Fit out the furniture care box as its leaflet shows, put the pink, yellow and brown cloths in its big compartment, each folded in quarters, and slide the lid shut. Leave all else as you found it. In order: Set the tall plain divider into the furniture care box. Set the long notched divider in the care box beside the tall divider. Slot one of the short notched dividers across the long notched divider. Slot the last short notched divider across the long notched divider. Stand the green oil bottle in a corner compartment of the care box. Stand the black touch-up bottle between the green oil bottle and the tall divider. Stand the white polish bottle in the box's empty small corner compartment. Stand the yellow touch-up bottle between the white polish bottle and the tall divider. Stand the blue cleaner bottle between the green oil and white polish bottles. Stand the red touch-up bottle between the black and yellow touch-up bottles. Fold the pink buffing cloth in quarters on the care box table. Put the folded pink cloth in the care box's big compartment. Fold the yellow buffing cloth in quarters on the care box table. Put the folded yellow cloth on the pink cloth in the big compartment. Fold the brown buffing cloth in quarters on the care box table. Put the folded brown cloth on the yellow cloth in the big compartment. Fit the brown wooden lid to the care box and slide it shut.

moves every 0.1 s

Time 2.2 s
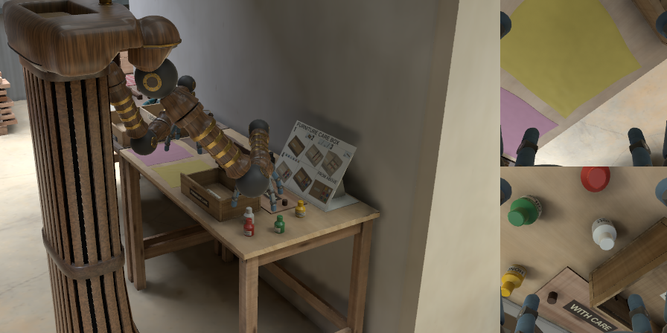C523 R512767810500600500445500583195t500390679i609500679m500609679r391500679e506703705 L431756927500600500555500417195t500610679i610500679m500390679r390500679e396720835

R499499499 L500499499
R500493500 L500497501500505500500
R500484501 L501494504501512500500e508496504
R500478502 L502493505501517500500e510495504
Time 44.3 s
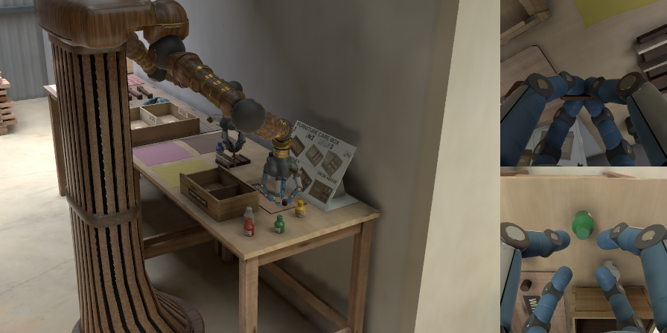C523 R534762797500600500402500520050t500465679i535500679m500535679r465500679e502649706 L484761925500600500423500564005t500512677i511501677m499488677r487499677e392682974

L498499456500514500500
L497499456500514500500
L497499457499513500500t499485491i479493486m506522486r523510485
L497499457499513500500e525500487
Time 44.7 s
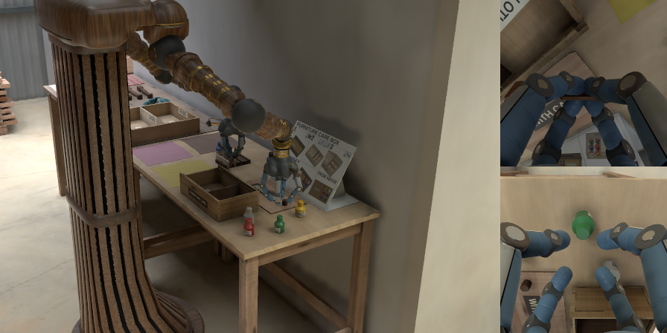C523 R534762797500600500402500520050t500465679i535500679m500535679r465500679e502649706 L484761906500600500438500578005t500512677i511501677m499488677r487499677e401683970

L497499457499513500500e527499486
L498498456500513500500
L498499456500513500500t499485490i479492485r523510484
L497499456499513499500t499485490m507522485r523511484
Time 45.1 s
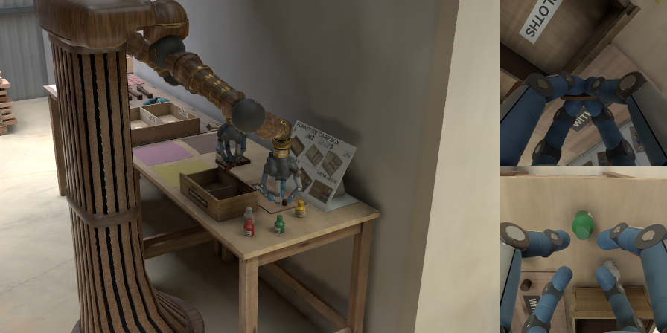C523 R534762797500600500402500520050t500465679i535500679m500535679r465500679e502649706 L484761887499600501455499589005t500512677i511501677m499488677r487499677e413683963

L497499457499513499500t499485490
L497498457499513500500t499485491
L498498457500513500500t499485491i479492486
L497499456500513500500t499485491e529497474
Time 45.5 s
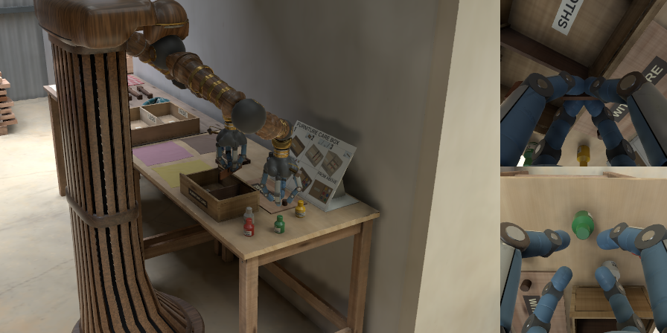C523 R534762797500600500402500520050t500465679i535500679m500535679r465500679e502649706 L484760868500600500473500596005t500512677i511501677m499488677r487499677e425684953

L497499456499514500500t499485491
L498499459499513499500t499485491r523512484
L497502467499510499500t498485491i479491486
L496505475499507499500t498484491m508522486
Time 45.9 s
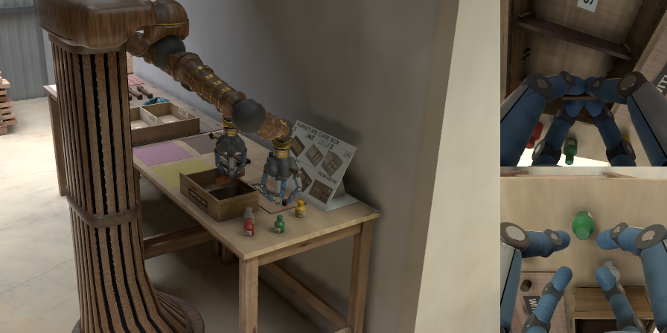C523 R534762797500600500402500520050t500465679i535500679m500535679r465500679e502649707 L483761850500600500492500600005t500512677i511501677m499488677r487499677e435684942

L496506479500506500500t498484491
L496506481500505500500t498484490
L498504488t498484490
Lt498484490r523513484
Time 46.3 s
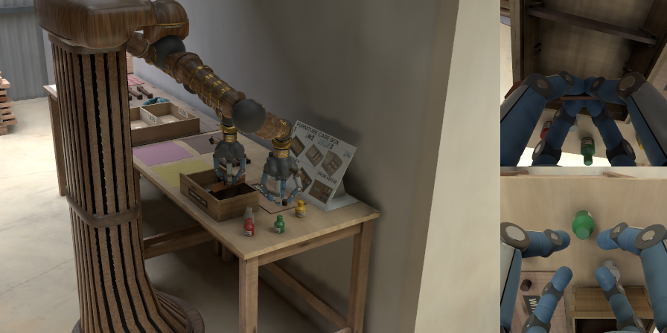C523 R534762797500600500402500520050t500465679i535500679m500535679r465500679e502649707 L483764842500600500498500600005t500512678i512501677m499488677r487499677e439685936

Lt498484490m508522485
Lt498484490
Lt498484490
L498502500t498484490i479490486
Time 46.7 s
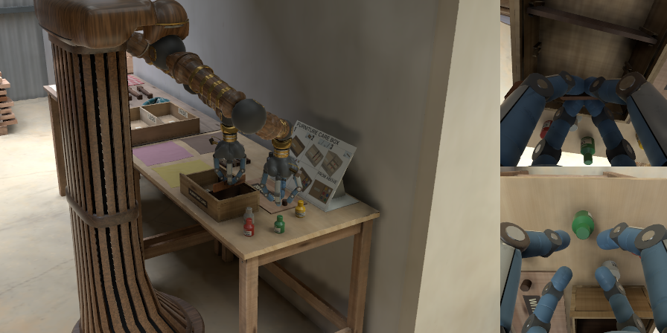C523 R534762797500600500402500520050t500465679i535500679m500535679r465500679e502649707 L483764842500600500498500600005t500512678i512501677m499488677r487499677e438685936

L498504500t498484490
L498505500t498484490r523514484
L499505501t498484489m509522485
L499505501t498484489
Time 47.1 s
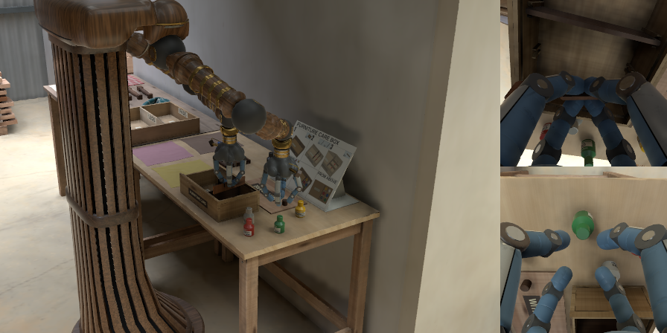C523 R534762797500600500402500520050t500465679i535500679m500535679r465500679e502649706 L483766842500600500498500600005t500512678i512501677m499488677r487499677e438686936

L499505501t498484490
L499505500t498484490
L499505500t498484490
L498504500t498484490
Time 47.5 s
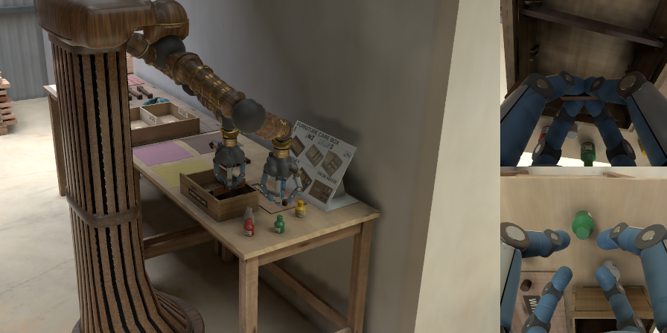C523 R534762797500600500402500520050t500465679i535500679m500535679r465500679e502649707 L483769842500600500498500600005t500512677i512501677m499488677r487499677e437687935

L498504501t498484490
L498505501t498484490i479489486
L498505500t498484490
L498505500500502500500t498484490
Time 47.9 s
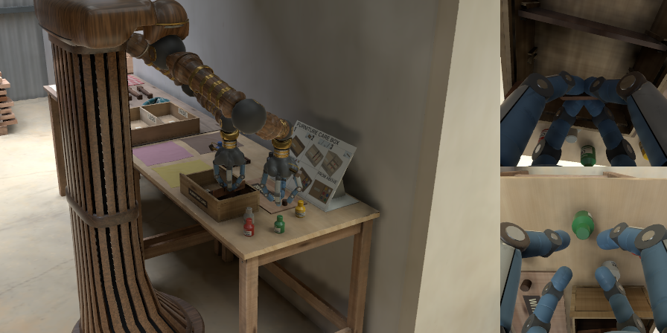C523 R534762797500600500402500520050t500465679i535500679m500535679r465500679e502649707 L483771842500600500498500600005t500512677i512501677m499488677r487499677e437687935

L499505500500504500500t498484490m510522485
L499505500500506499500t498484490e505496499
L498505500500506499500t498484490
L498504501500506500500t498484490
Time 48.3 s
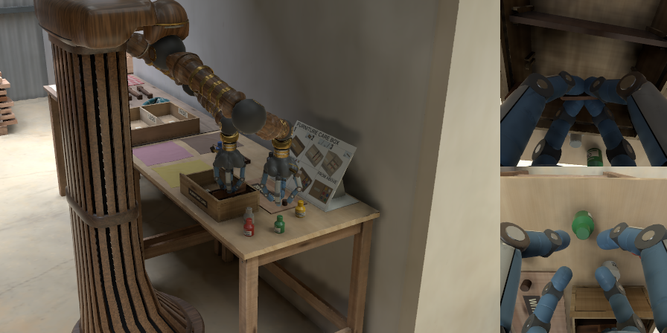C523 R534762797500600500402500520050t500465679i535500679m500535679r465500679e502649706 L483773842500600500506500600005t500512677i512501677m499488677r487499677e438686935

L498504500500507500500t498484490
L498505500500507500500t498484490
L498505500500506500500t498484490
L498505501500506500500t498484490
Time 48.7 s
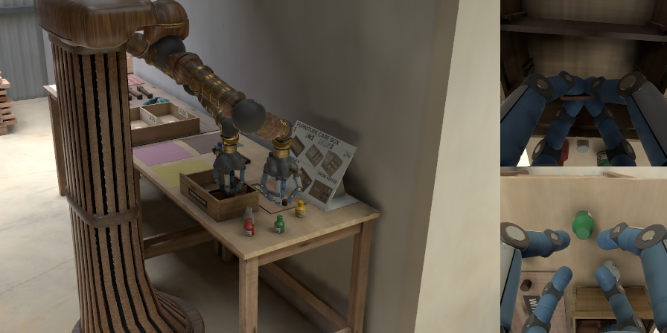C523 R534762797500600500402500520050t500465679i535500679m500535679r465500679e502649706 L483776842500600500516500599005t500512677i512501677m499488677r487499677e439686934

L499505501500506499500t498484490
L499505500t498484490
L499505500t498484490i479488486
L498505500t498484490
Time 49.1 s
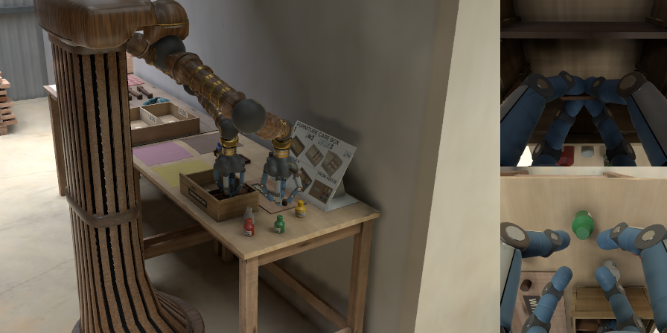C523 R534762797500600500402500520050t500465679i535500679m500535679r465500679e502649706 L483778842501600500521500598005t500512677i512501677m499488677r487499677e439686934

L498505500t498484490
L499505501t498484490m511522486
L499505501t498484490
L499505501t497484490m511522485
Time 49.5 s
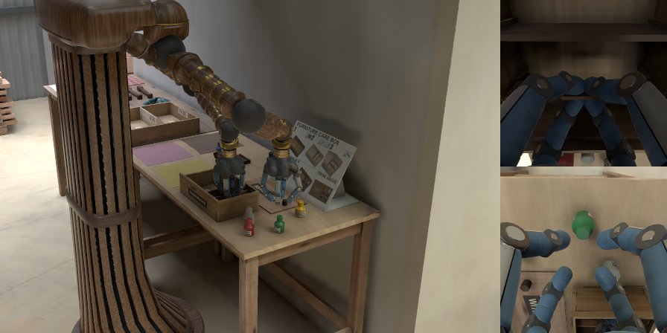C523 R534762797500600500402500520050t500465679i535500679m500535679r465500679e502649706 L483781842500600500521500598005t500512677i512501678m499488678r487499677e438687933

L498505500t497484490
L498505500t497484490
L499505500t497484490
L499505500t497484490
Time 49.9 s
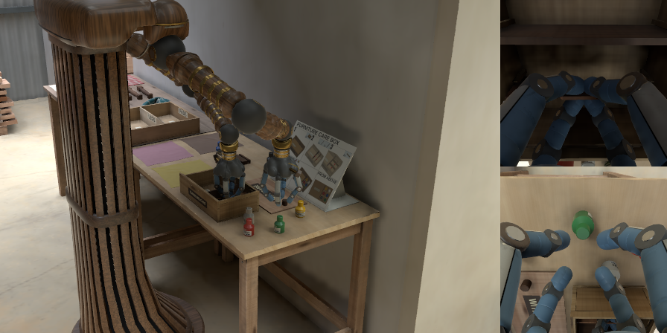C523 R534762797500600500402500520050t500465679i535500679m500535679r465500679e502649706 L483783842501600500521500598005t500512677i512501678m499488678r487499677e438688933

L499505500t497484490
L498505500t497484490
L498504500499500500500t497484490m512522485
L499504500t497484490
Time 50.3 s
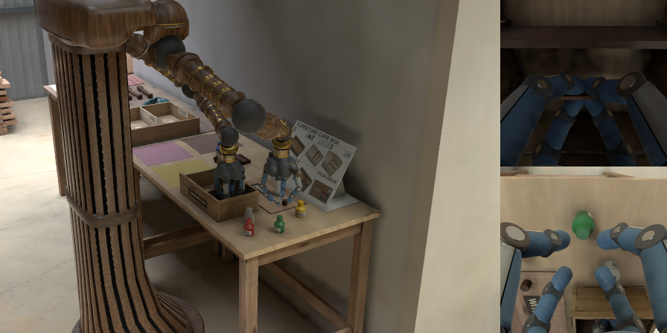C523 R534762797500600500402500520050t500465679i535500679m500535679r465500679e502649706 L483786842500600500521500598005t500512677i512501678m499488678r487499677e437689932

L499505501t497484490i479487486
L499505500t497484490
L499505500t497484490
L499503501t497484490
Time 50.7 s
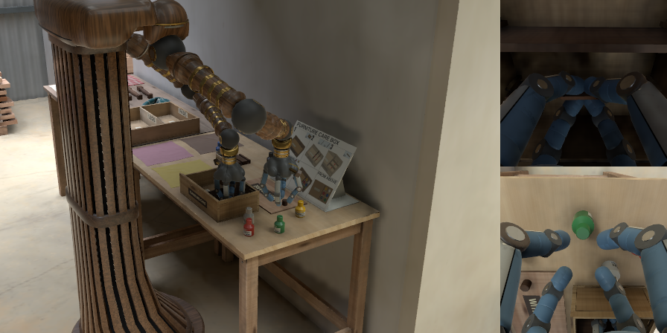C523 R534762797500600500402500520050t500465679i535500679m500535679r465500679e502649706 L483788842500600500520500598005t500512677i512501678m499488678r487499677e437690932

Lt497484490
L499500500t497484490
Lt497484490
Lt497485490i479490486m510522485r523511484
Lt499492496i490496494m504510494r511504494
Lt500501500i500499500m501500500r500501500
Li501500500m500499500r499500500
Lt500502500i502499500m501499500r499501500
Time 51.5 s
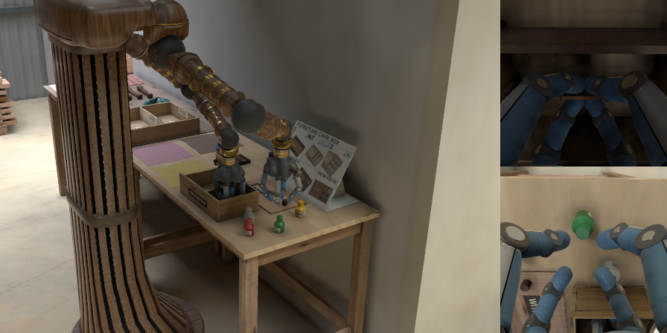C523 R534762797500600500402500520050t500465679i535500679m500535679r465500679e502649707 L483789842501600500521500598009t500514678i513502678m498486678r486498678e436690932

Lt500502499i502499499m501498499r498501499
Lt500503499i503499499m501497499r497501499
Lt500503500i504499500m501496500r496501500
Lt500503500i504499500r497501500
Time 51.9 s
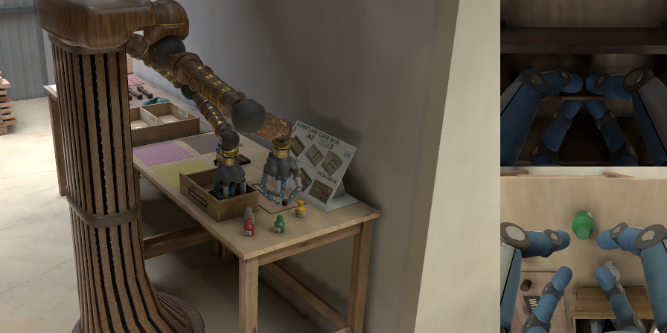C523 R534762797500600500402500520050t500465679i535500679m500535679r465500679e502649706 L483789842500600500521500598016t500518677i517501677m499482678r482499677e436690932

Lt500501500
Lt500501501i502500501m500498501r499500501
Lt500501501i502500501r498500501
Li502499501
Lt500501501
L498493501m501499500e505495500
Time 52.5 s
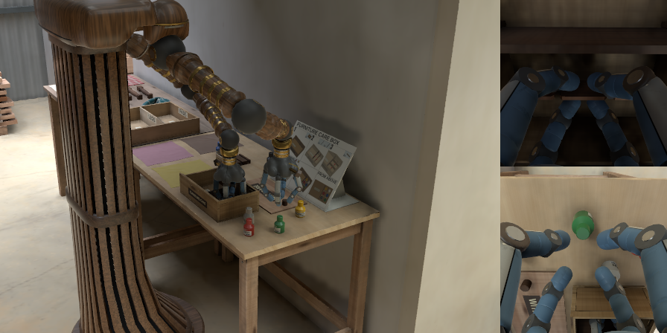C523 R534762797500600500402500520050t500465679i535500679m500535679r465500679e502649706 L483789842500600500521500598020t500520679i520500678m499480679r480500678e436690932

L498484501
L499478501
L499477500
L499477500
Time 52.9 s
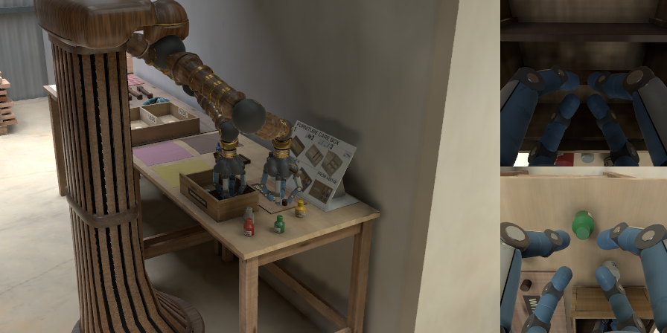C523 R534762797500600500402500520050t500465679i535500679m500535679r465500679e502649706 L483779842501600499521500598021t500520679i520500678m500480679r480500678e438687934

L499477501
L499476501
L499475502501499501500
L499474502
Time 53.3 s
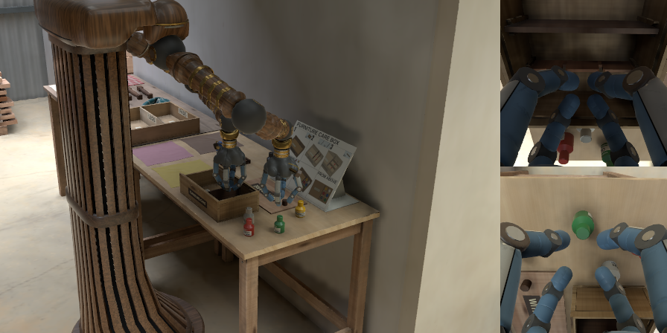C523 R534762797500600500402500520050t500465679i535500679m500535679r465500679e502649706 L483769843500600500520500598021t500520679i521500678m500480679r480500678e440683936

L498474503500498501500e507489504
L498481502
hold
hold
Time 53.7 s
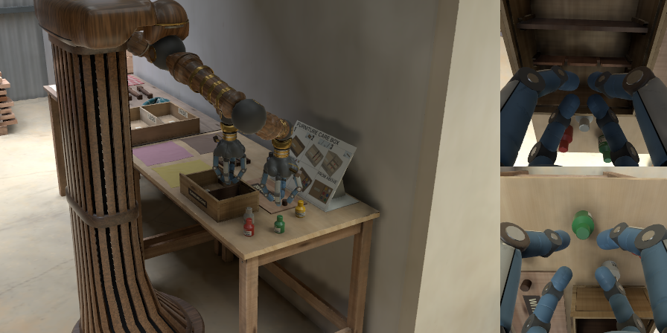C523 R534762797500600500402500520050t500465679i535500679m500535679r465500679e502649706 L483763843500600500518500598021t500520679i521500678m500480679r480500678e441680938

hold
L499499500
hold
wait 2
L498499519501494499500
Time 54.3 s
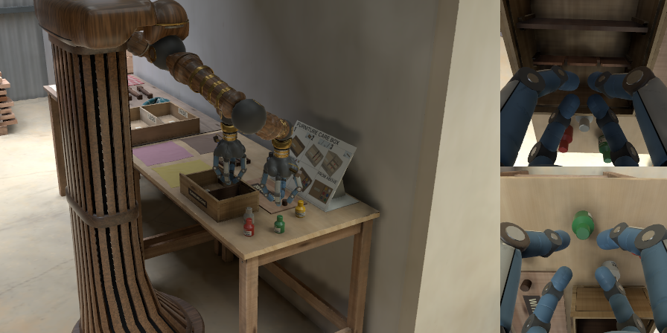C523 R534762797500600500402500520050t500465679i535500679m500535679r465500679e502649706 L483763844500600500517500598021t500520679i521500678m500480679r480500678e441680938

L498500537501487499500
L497500545500485500500
L497500544500485500500
L498500543500485500500
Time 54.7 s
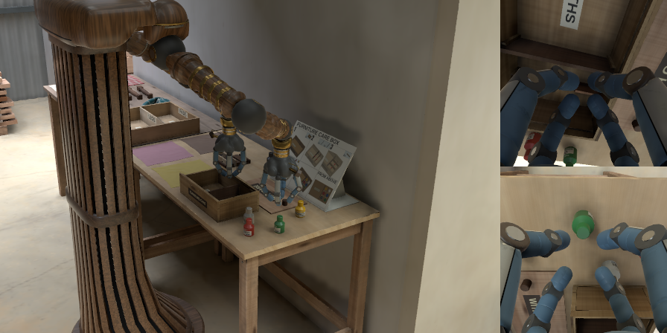C523 R534761797500600500402500520050t500465679i535500679m500535679r465500679e502649706 L482763863500600500495500600021t500520679i521500678m500480679r480500678e430682950

L498500543500485500500e475499525
L498500543500485500500e476497524
L497500543501485500500
L497501543501485500500
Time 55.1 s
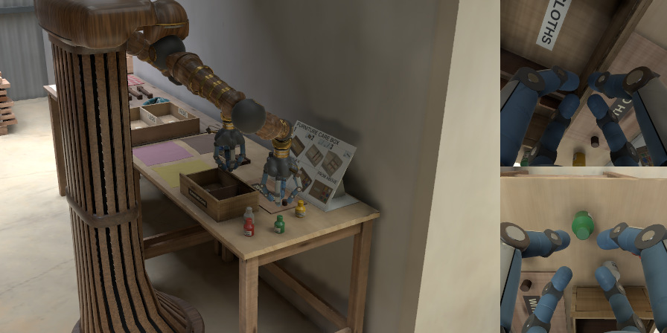C523 R534762797500600500402500520050t500465679i535500679m500535679r465500679e502649706 L481763882500600500472500596021t500520679i521500678m500480679r480500678e418682961

L497501543500485500500
L497500543500485500500
L498500543501485500500
L498500543501485500500
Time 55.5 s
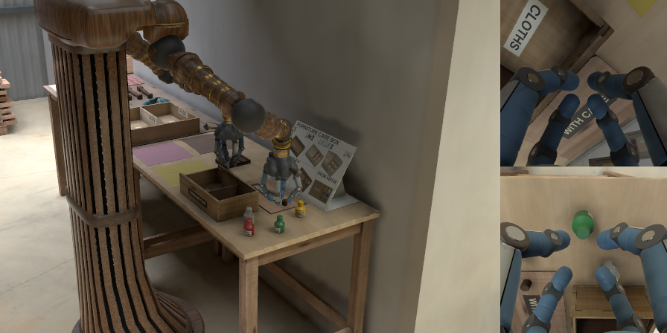C523 R534761797500600500402500520050t500465679i535500679m500535679r465500679e502649706 L480764900500600500451500587021t500520679i521500678m500480679r480500678e405682969

L498501543501485500500
L498503543501485500500e479497512
L498506543500486500500
L498507543500486500500
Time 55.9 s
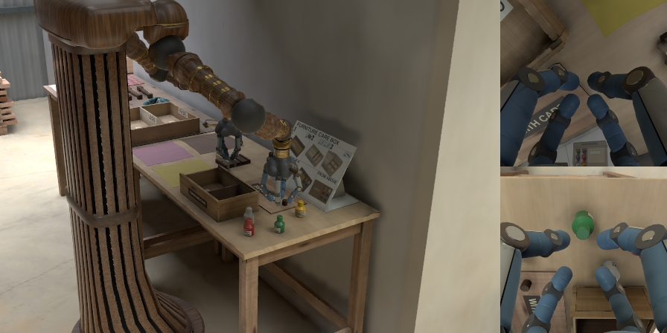C523 R534762797500600500402500520050t500465679i535500679m500535679r465500679e502649706 L480766919500600500433500574021t500520679i521500678m500480679r480500678e394681974

L497507542500485500500
L497507542501485500500
L498507542501485500500
L498506542500485500500
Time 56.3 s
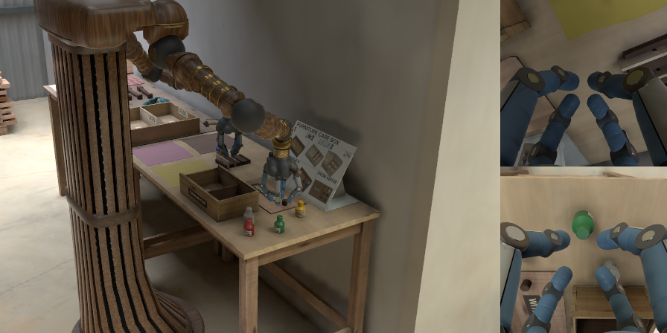C523 R534762797500600500402500520050t500465679i535500679m500535679r465500679e502649706 L479769938500600501418499557021t500520679i521500678m500480679r480500678e384682976

L498507542500485500500e487499503
L498507543501485500500e490498503
L498507543501486499500e491500502
L498507542500486499500e491501501
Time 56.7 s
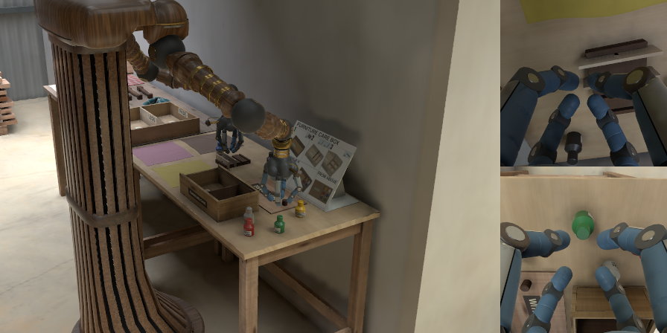C523 R534762797500600500402500520050t500465679i535500679m500535679r465500679e502649706 L478772956499600500407499537021t500520679i521500678m500480679r480500678e378682977

L497508540500486500500e495501500
L498512530501489500500
L498517518501494500500
L498519513501496500500
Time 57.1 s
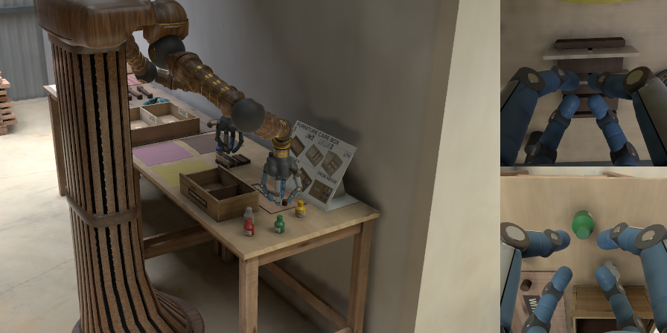C523 R534762797500600500402500520050t500465679i535500679m500535679r465500679e502649706 L477779968499600500403499524021t500520679i521500678m500480679r480500678e377684976

L499517511501496499500
L499511506
hold
L498499501500500500500
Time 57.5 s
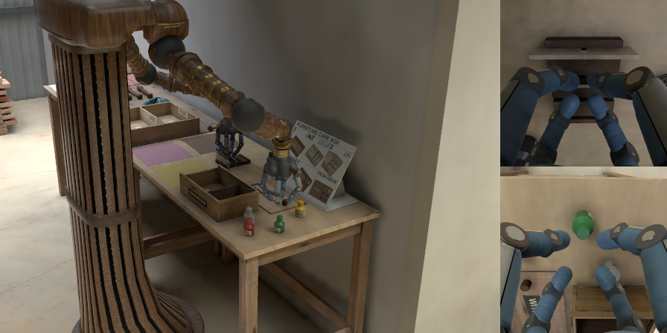C523 R534762797500600500402500520050t500465679i535500679m500535679r465500679e502649706 L477783970499600501402499521021t500520679i521500678m500480679r480500678e377686975

hold
hold
L499502500
L500505500
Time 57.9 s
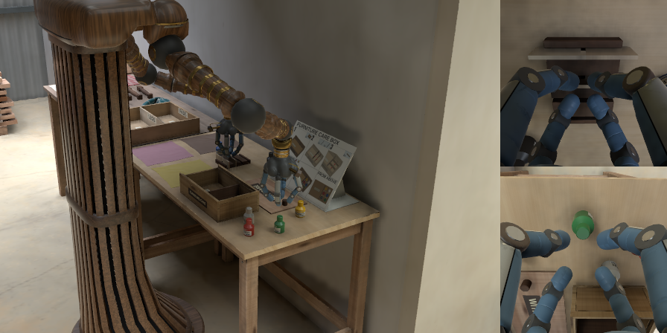C523 R534762797500600500402500520050t500465679i535500679m500535679r465500679e502649706 L477783971499600501402499521021t500520679i521500678m500480679r480500678e377686975

L499507499
L499506499500500499500
L499506500
L498506500
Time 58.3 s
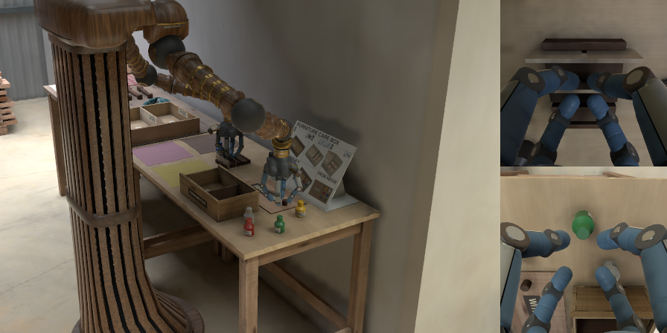C523 R534762797500600500402500520050t500465679i535500679m500535679r465500679e502649706 L478786970500600501402500521021t500520679i521500678m500480679r480500678e377687974

L498506500
L499506500
hold
hold
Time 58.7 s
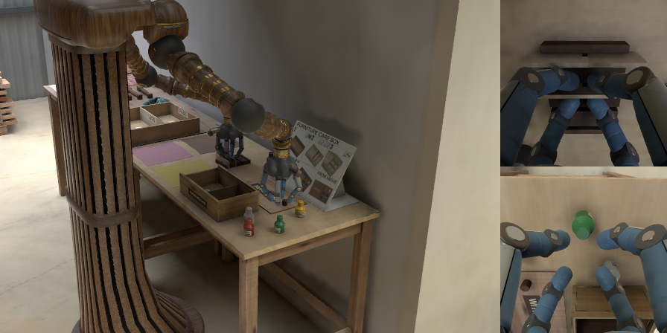C523 R534762797500600500402500520050t500465679i535500679m500535679r465500679e502649706 L478789970500600501402500521021t500520679i521500678m500480679r480500678e377688973

hold
Lt500494499i496500500m500504500r504500500
hold
Lt500495500i496500500m500505500r504500500
Lt500496500i495500500m500505500r504500500
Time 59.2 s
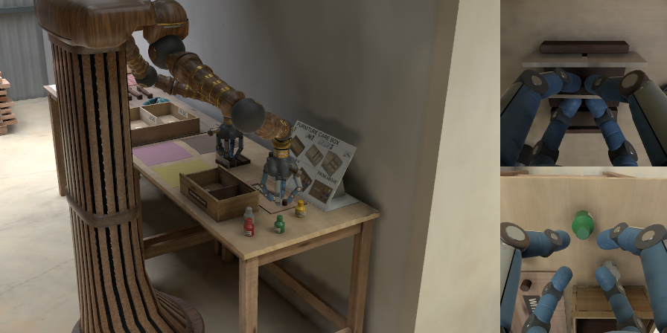C523 R534762797500600500402500520050t500465679i535500679m500535679r465500679e502649706 L478788970500600501402500521013t500515679i517500679m500483679r483500679e377688973

Lt500501500m500505500r505500500
Li498500500m500500499r500501500
Lt500493497i493500496m500508495r508501496
Lt500486493i485499490m501515490r515501490
